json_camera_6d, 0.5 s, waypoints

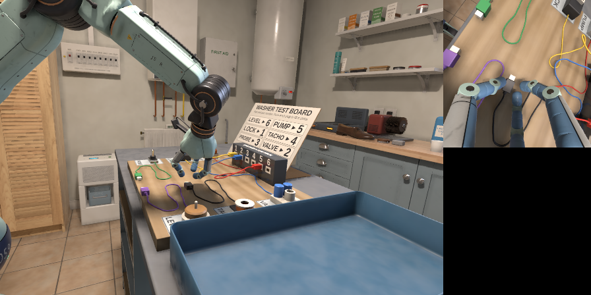R -83 68 701, -23 72 65, 91 -8 41, 22, tips 0 -30 147, 12 7 147, -11 7 147. Base. Camera 1116, 5 -98 -21
{"arm": {"position": [-0.083, 0.068, 0.701], "rotation": [-0.350, -0.686, 0.638, 0.907, -0.077, 0.414], "gripper": 0.022, "thumb": [0.000, -0.030, 0.147], "index": [0.012, 0.007, 0.147], "middle": [-0.011, 0.007, 0.147]}, "base": [0.000, 0.000, 0.000]}

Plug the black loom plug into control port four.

{"arm": {"position": [-0.078, 0.101, 0.705], "rotation": [-0.343, -0.686, 0.642, 0.910, -0.076, 0.407], "gripper": 0.022, "thumb": [0.000, -0.030, 0.147], "index": [0.011, 0.006, 0.146], "middle": [-0.011, 0.007, 0.147]}, "base": [0.000, 0.000, 0.000]}
